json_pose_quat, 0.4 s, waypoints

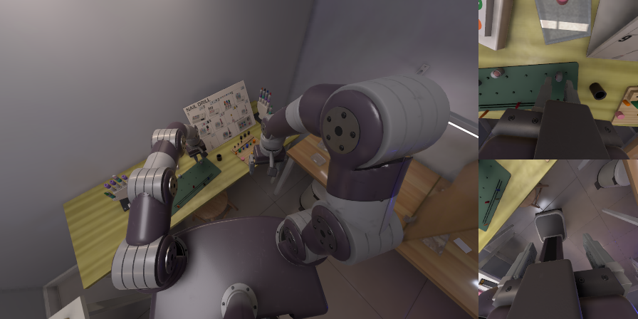R 316 -150 1115, 0 0 -100, 0 -100 0, 94. L 578 140 847, 0 0 -100, 41 -91 0, 27. Base. Camera 12 -10 1676, 53 -8 -84, -14 -99 0
{"right": {"position": [0.316, -0.150, 1.115], "rotation": [0.000, 1.000, 0.000, -0.001], "gripper": 0.094}, "left": {"position": [0.578, 0.140, 0.847], "rotation": [0.001, -0.978, -0.209, 0.002], "gripper": 0.027}, "base": [0.000, 0.000, 0.000]}

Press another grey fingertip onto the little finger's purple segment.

{"right": {"position": [0.317, -0.150, 1.115]}, "left": {"position": [0.578, 0.140, 0.840], "rotation": [0.002, -0.978, -0.207, 0.000]}, "base": [0.000, 0.000, -0.001]}
